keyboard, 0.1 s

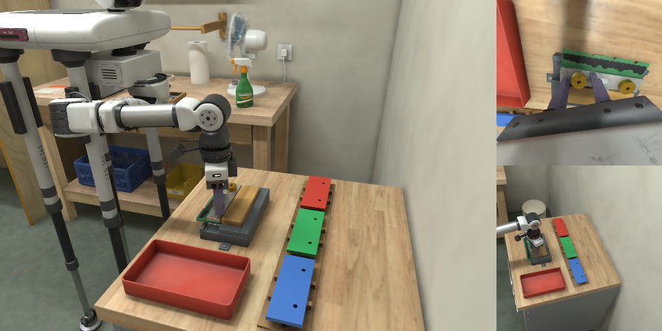R -77 454 691, 0 100 0, -9 0 100, 39. Base. Camera 522, -1 46 89, 100 2 0

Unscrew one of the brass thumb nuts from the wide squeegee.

> x21
